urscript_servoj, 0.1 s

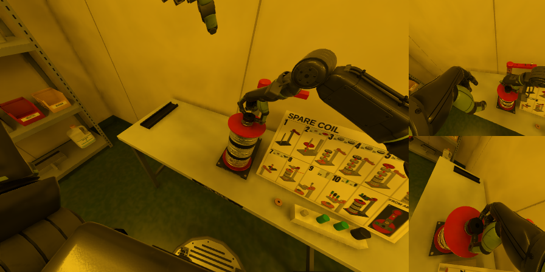R joints 90 28 -70 93 84 -73 12, 516 -15 265, 0 0 -100, 60 80 0, 23, tips 16 21 107, 17 72 107, 6 45 63, -10 43 56, -22 42 50. L joints 147 36 -80 103 102 -104 101, 361 101 549, 22 -30 -93, -90 -42 -8, 29, tips 15 -16 125, 15 -77 125, 6 -43 74, -10 -41 66, -21 -39 60. Torso joints 338. Base. Head 17 45. Camera 100 24 569, 67 21 -71, 30 -95 0
servoj([1.5668, 0.4842, -1.2251, 1.6176, 1.4584, -1.2787, 0.2036]) # right
rq_move(195) # right
set_thumb([0.016, 0.021, 0.107]) # right
set_index([0.017, 0.072, 0.107]) # right
set_middle([0.006, 0.045, 0.063]) # right
set_ring([-0.010, 0.043, 0.056]) # right
set_little([-0.022, 0.042, 0.050]) # right
servoj([2.5610, 0.6238, -1.4037, 1.7994, 1.7795, -1.8110, 1.7595]) # left
rq_move(178) # left
set_thumb([0.015, -0.016, 0.125]) # left
set_index([0.015, -0.077, 0.125]) # left
set_middle([0.006, -0.043, 0.074]) # left
set_ring([-0.010, -0.041, 0.066]) # left
set_little([-0.021, -0.039, 0.060]) # left
set_torso([0.338])
set_base([0.000, 0.000, 0.0000])
set_head([0.3016, 0.7916])

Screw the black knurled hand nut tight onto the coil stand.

servoj([1.5963, 0.4836, -1.2651, 1.6956, 1.3139, -1.3179, 0.5293]) # right
rq_move(235) # right
set_thumb([0.017, 0.029, 0.105]) # right
set_index([0.018, 0.063, 0.105]) # right
set_middle([0.006, 0.044, 0.063]) # right
set_ring([-0.010, 0.044, 0.056]) # right
set_little([-0.021, -0.039, 0.059]) # left
set_base([0.000, 0.000, 0.0002])
